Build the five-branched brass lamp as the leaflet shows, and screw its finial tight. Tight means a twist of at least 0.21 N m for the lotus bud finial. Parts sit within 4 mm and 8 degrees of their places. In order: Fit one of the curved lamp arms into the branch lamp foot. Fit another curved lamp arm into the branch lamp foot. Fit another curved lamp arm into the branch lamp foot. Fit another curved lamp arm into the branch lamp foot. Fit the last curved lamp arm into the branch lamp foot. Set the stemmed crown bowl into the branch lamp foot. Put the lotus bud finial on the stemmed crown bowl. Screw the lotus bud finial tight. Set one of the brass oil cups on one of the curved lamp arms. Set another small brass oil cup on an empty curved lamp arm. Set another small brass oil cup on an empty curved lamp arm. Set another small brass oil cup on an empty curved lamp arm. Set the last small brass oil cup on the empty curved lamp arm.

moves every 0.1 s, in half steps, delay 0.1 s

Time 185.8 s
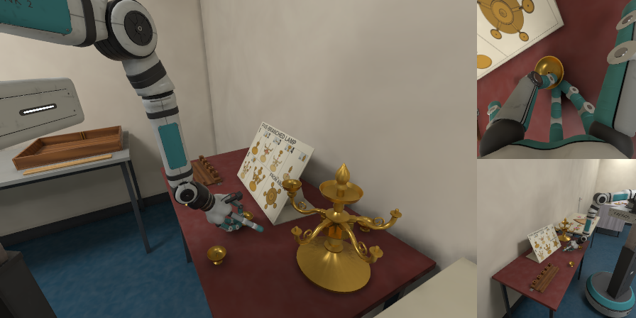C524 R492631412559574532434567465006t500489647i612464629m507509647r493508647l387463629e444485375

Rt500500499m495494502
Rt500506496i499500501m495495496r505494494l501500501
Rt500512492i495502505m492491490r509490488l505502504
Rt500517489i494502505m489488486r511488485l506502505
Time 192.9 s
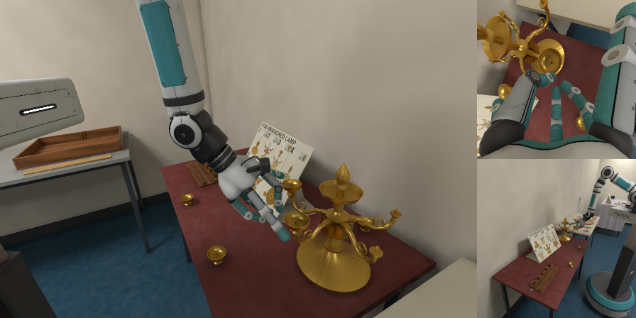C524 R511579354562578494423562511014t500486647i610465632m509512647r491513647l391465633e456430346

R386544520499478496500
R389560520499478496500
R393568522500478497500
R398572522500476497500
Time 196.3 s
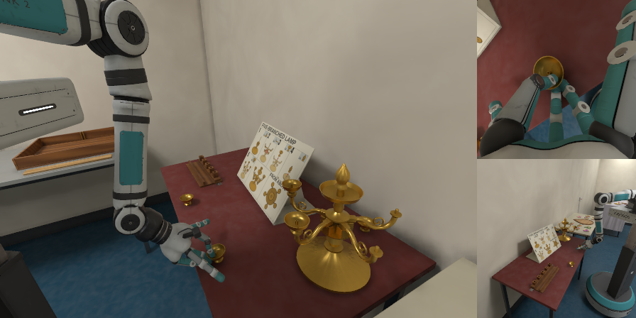C524 R469630372564575518428567480002t500490647i612464630m506506650r494506651l388464630e439483379

R519418491500510500500t500515490i494502505r510488488l506502505
R532402487501518501500i494502505m490488490l506502505
R545394484501528504500i494502505r510488490l506502505
R556390479500536506500i494502504l506502504
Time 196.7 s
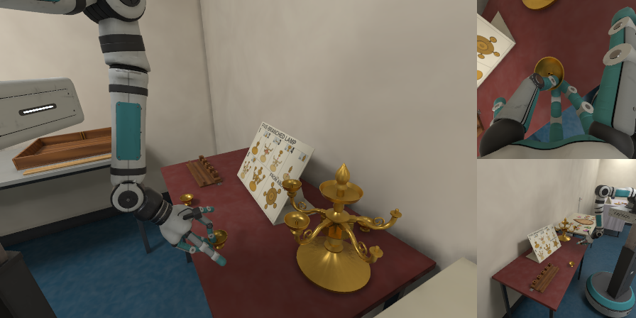C524 R473613371565575514426566485001t500492646i605466636m506507647r494507648l395466636e442465376

R562392476500538506500i495501504l503501502
R568394474500540506500i496501503l502501501
R575398473501542504500i496501502l504501502
R582404471503542506500i499500500
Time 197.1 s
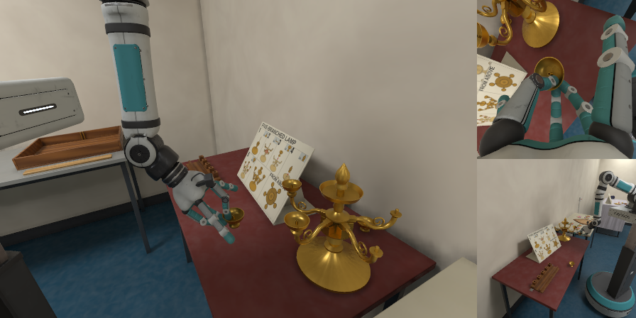C524 R487589365562578497422563506001t500493645i599468641m506507647r494507648l401468640e445438364

R588412469503540506500l505502503
R594418466501540504500i498501501r510488491l505502502
R599428464501538504500i496501502
R605438461503532503500i495502503r510489491l503501502
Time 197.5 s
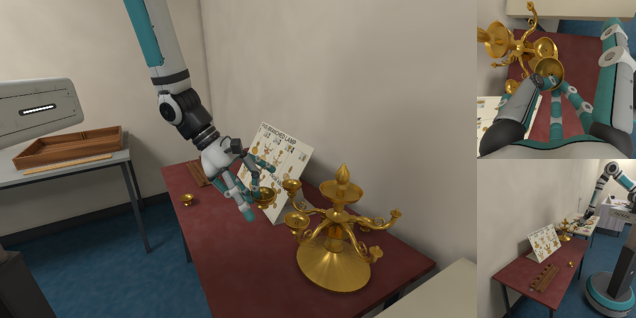C524 R506570358555581480425559531001t500493645i597469641m506507647r494507648l406470643e447422349

R610454457503522503500i496501502l503501501
R613474455501512501500
R613496455
R608518456i498501501
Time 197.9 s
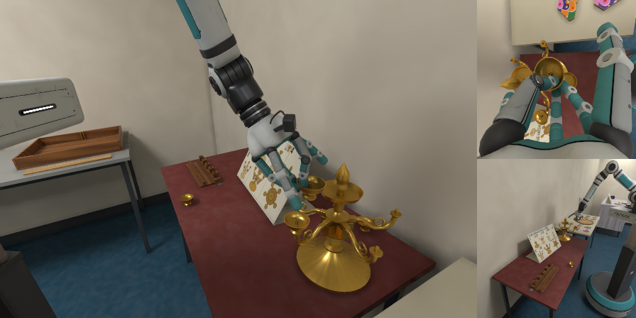C524 R530560349549583473431556545002t500493645i592470644m506507647r494507648l411471645e454421338

R597536461
R579552469
R556560476
R536560483
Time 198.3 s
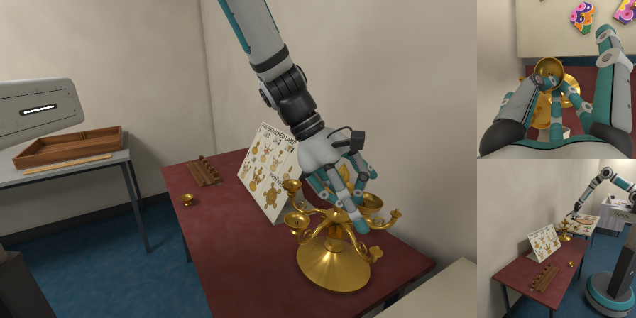C524 R552568340549583472431556545002t500493645i590471645m506507647r494507648l411471645e466433333

R520554490t500515490i499500500
R507546496
R500532500
R497514500
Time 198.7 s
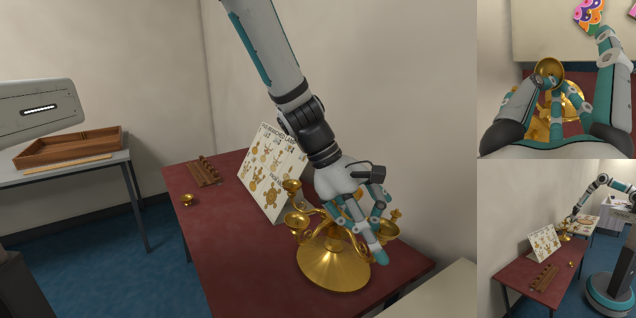C524 R558580337549583472431556545002t500493645i589471645m506507647r494507648l411471645e472445332

Rr509490492
hold
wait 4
R496498498
hold
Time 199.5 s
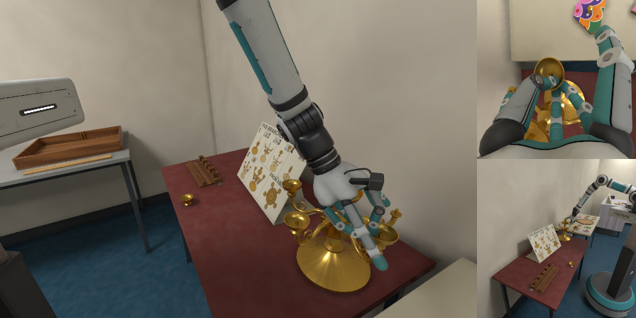C524 R558583338549582472431556545002t500493645i589471645m505507647r494508648l411471645e473446333

hold
hold
R496500498500502497500
R496504498500502494500
R496506498
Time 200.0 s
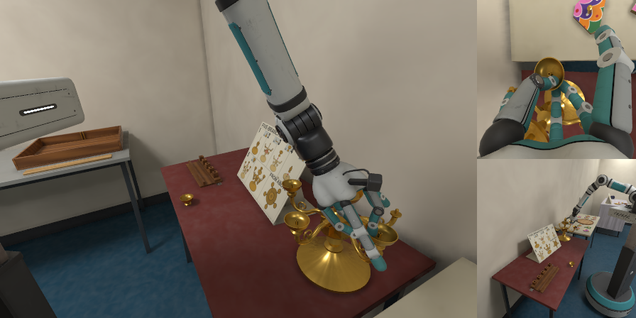C524 R557583338550582472432557546002t500493645i589471645m505507647r494508648l411471645e473447333

R497506497499500499500t499516489r509491492
R499506499
R499506499
R497506497
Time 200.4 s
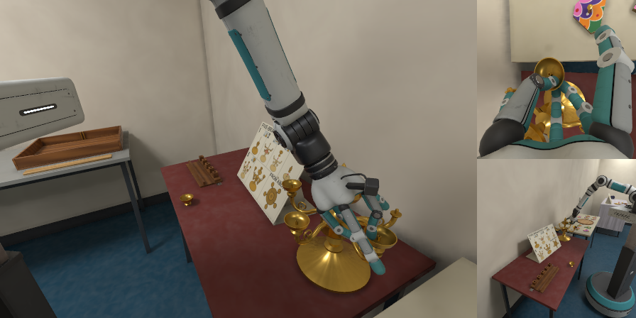C524 R557585337551581471433558545002t500493645i589471645m505508647r493508648l411471645e473448334

R496508498
R497506500
R497504500t499515489m490486489r509490493
hold
